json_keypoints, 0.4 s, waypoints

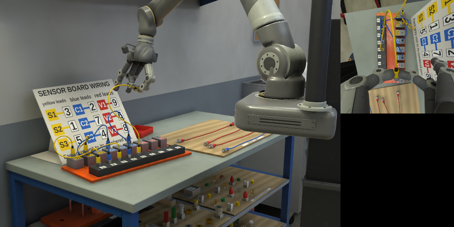R 600 -82 261, 10 20 -97, 90 -44 0, 7, tips 0 -18 157, 30 95 176, 0 12 160, -30 95 176. Base. Camera -159 1385 506, 38 -90 -20, -92 -39 1
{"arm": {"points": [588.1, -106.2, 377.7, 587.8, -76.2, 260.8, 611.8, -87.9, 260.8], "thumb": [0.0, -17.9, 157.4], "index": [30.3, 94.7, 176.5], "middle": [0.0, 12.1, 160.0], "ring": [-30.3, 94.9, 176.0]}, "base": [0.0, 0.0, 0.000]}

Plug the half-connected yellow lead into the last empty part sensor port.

{"arm": {"points": [626.5, -57.9, 367.0, 651.4, 16.4, 275.5, 669.4, 7.8, 275.6], "thumb": [0.0, -9.3, 152.5], "index": [30.3, 95.0, 176.3], "middle": [0.0, -2.9, 151.8], "ring": [-30.3, 95.8, 175.7]}}
